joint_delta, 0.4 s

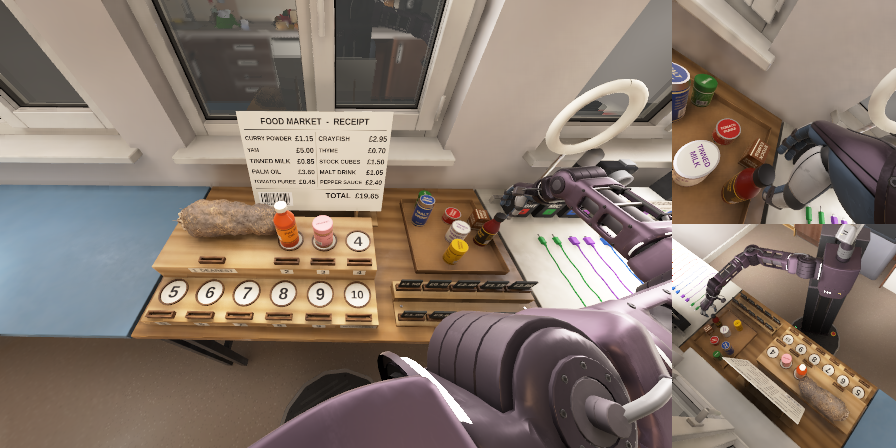R joints 114 111 -118 76 74 -46 16, 278 -682 168, 0 0 -100, 73 -69 0, 42, tips 13 12 104, 20 67 105, 5 67 105, -8 34 56, -18 33 50. Torso joints 723. Base. Head -28 51. Camera 117 -40 639, 56 -29 -77, -47 -88 0

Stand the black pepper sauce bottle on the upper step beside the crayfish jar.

R500497498502497501507501t500500500i500500500m500500500r500500500l500500500 B500500500 E500500
